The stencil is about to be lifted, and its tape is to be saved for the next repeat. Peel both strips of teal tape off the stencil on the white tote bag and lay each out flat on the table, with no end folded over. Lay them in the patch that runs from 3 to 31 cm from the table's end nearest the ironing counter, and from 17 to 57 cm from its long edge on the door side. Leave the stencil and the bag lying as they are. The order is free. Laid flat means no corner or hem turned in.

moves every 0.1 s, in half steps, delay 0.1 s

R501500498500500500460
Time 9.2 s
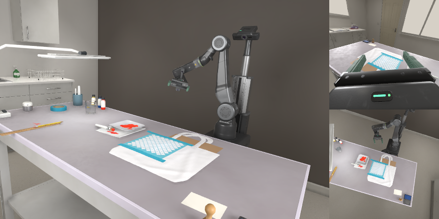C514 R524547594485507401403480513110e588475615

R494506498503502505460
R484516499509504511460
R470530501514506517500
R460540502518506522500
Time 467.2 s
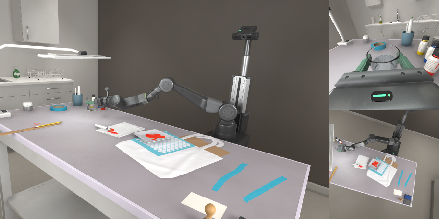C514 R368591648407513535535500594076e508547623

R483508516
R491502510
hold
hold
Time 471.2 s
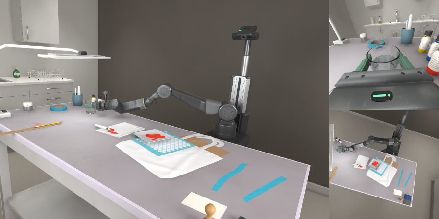C514 R366597650407511536536500593076e506558624

hold
hold
R504496501500500500534
R504498501
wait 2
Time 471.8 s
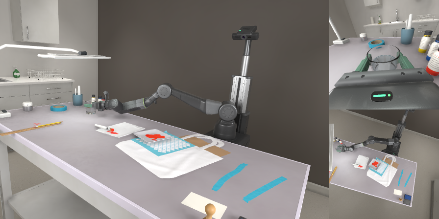C514 R366597651407512536536500593093e506558625

hold
hold
hold
hold
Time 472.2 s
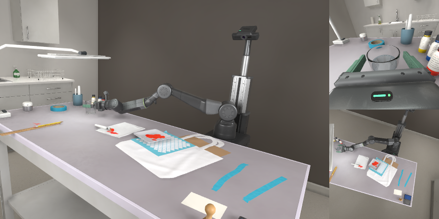C514 R366597651407511536536500593110e506558625

hold
hold
R502498499
hold
hold
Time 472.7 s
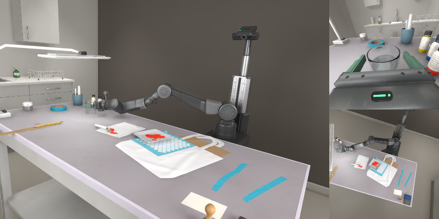C514 R366598650407511536536500593110e506558624

hold
R523496492
R544492484
R556488481
R558492480
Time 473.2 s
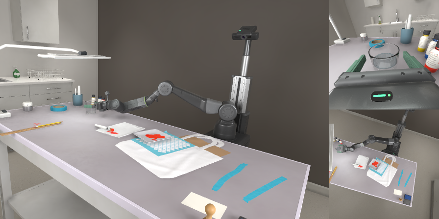C514 R371597648407511536536500593110e509547624

R558492480
R558488480
R558482480
R556474480
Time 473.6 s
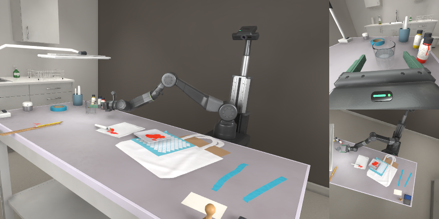C514 R383595644407511536536500593110e514533622

R554458481
R551446482
R549444483
R542452486
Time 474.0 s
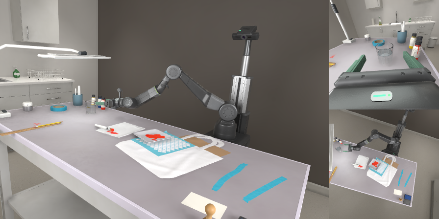C514 R394586639407511536536500593110e521520619

R523470492
hold
R502500501
hold
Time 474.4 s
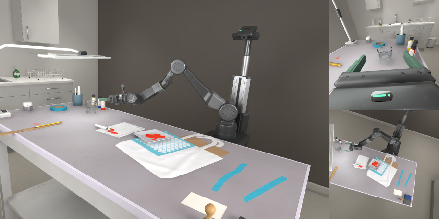C514 R398581638407512536536500593110e524516619

R504496499500500500460
R510490501494506500460
R518484501485512502460
R527476502477516501460
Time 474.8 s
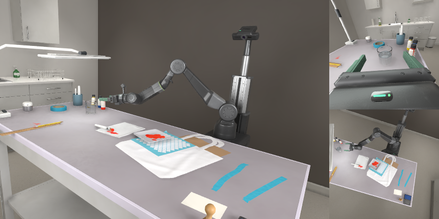C514 R399580638408513538539503592097e525514617

R532474504472518502460
R537474503470520501460
R539478503468522501470
R539478503469524499500
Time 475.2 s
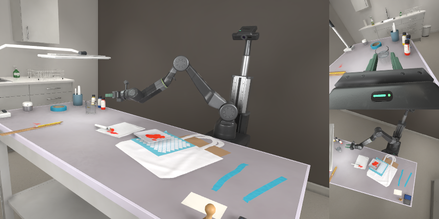C514 R406575638414520547550522583019e530507613

R539482501469524499500
R540482500471522500500
R540484500471522500500
R542486500469522499500
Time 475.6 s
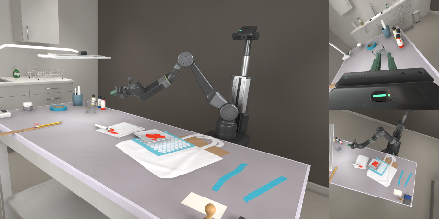C514 R414572639422532554563540567018e536501607

R542490498469522499500
R545490497469522499500
R544492492469522499500
R546494493469524499500
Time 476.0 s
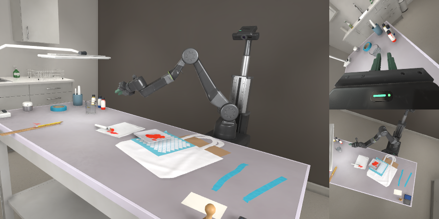C514 R423570638431545557572553545018e542496603

R547498491470524497500
R547498491470522497500
R548498487470522497500
R548500487470522497500
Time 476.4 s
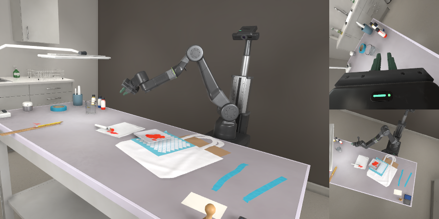C514 R431569636440557556577559523018e546493600

R548502485469522499500
R549504483469522499500
R549504482470524497500
R548506479470522497500
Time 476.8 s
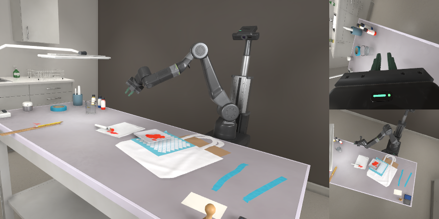C514 R442570632450571549579561493018e554488598

R549506477470522497500
R549508475468522496500
R550508473468522496500
R550510473470522497500
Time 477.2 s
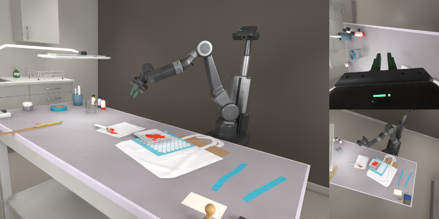C514 R452572627458582539576555466018e560485598

R549510471470524497500
R549512469470524497500
R548512466470522497500
R548512466470522497500
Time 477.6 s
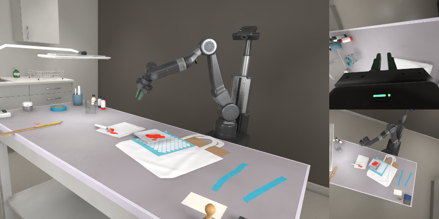C514 R462575620465590526569544442018e566482598

R548512466470524497500
R546512464470524497500
R547514462471522498500
R545514461471522498500
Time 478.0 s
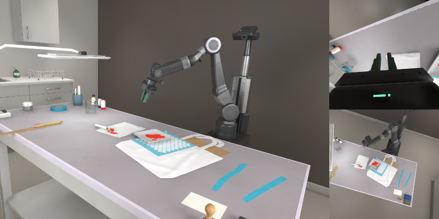C514 R471578612469595511558528423018e572479598

R545514461470524497500
R543514461469524499500
R544514459471524498500
R544514459471524498500
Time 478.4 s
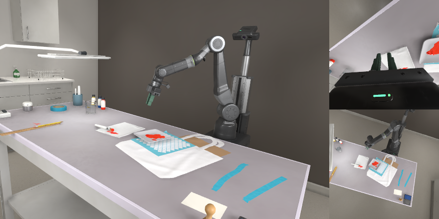C514 R480581604470595495543509410018e577477599

R542514458471524498500
R539514460471524498500
R540514458471524498500
R539514460471524498500
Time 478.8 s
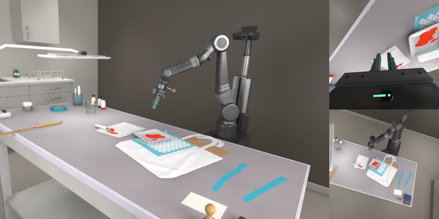C514 R488585595469593481525489404018e583476599

R537514459471524498500
R535514460471526498500
R535514460471526498500
R535514460471526498500
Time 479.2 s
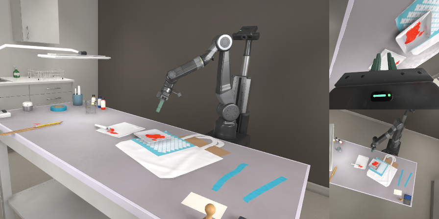C514 R495588587466589469509471405018e586475599

R533514462473526498500
R530512463473526498500
R530512463473526498500
R529514465474526496500
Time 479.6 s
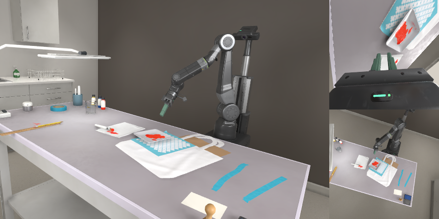C514 R502591578459581458488450414018e590474599

R527514466474526496500
R526514468474528496500
R526514468474528496500
R526512470474526496500
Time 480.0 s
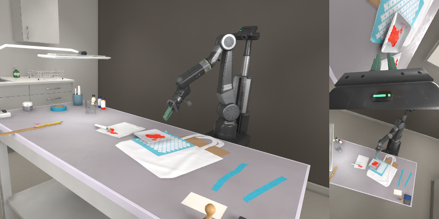C514 R507594571452574453473437427018e591474599

R523512472476526497500
R525514474476528497500
R522514475476528497500
R519510479478522497500
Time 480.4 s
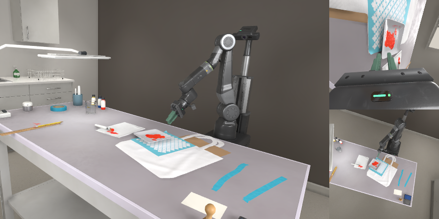C514 R513598564442566452457425450018e588475599

R513506483484516499500
R509504492492510500500
hold
hold
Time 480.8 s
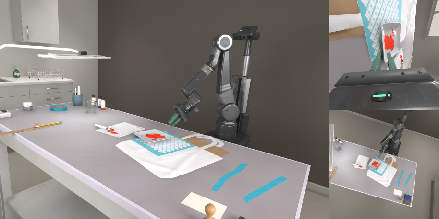C514 R515599562438562452451421462018e585475599

hold
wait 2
R498500499
hold
hold
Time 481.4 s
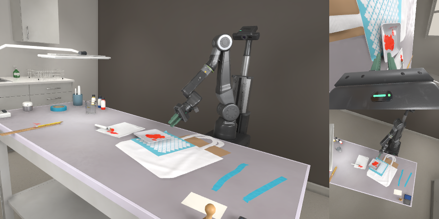C514 R514599562438562452451421462018e585475599

hold
R491508487500498500500
R482518476
R477522472498498499500
